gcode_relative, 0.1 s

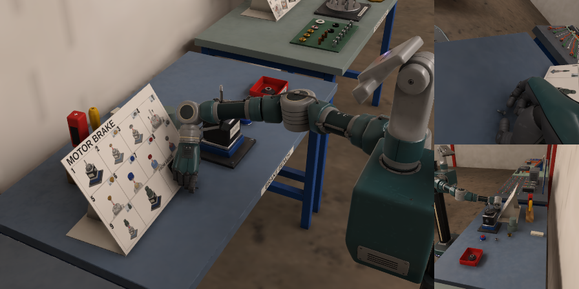R 630 -134 762, 1 0 -100, -38 92 0, 11, tips 17 29 107, 18 65 108, 6 44 74, -10 40 66, -21 39 60. Base. Camera -56 936 1803, 40 -72 -57, -88 -48 -2

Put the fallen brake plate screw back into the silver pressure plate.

G91 G1 X0.2 Y0.1 Z-1.5
